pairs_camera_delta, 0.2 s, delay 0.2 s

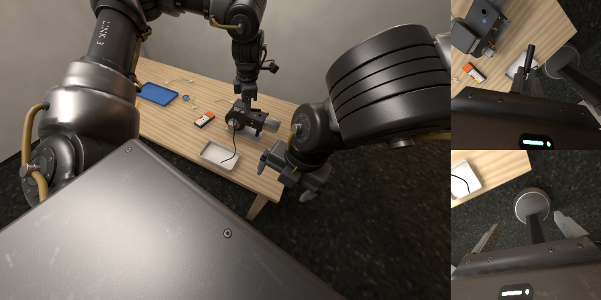R 145 86 389, 0 57 82, 80 49 -34, 110. L 83 -158 568, 11 56 82, 3 82 -57, 11. Camera 713, 0 -57 -82

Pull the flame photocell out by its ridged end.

R: position x=+1 y=+0 z=+0 | L: position x=-54 y=+25 z=-17 rotation rx=-0.5 ry=+25.3 rz=+37.5 grip=-11
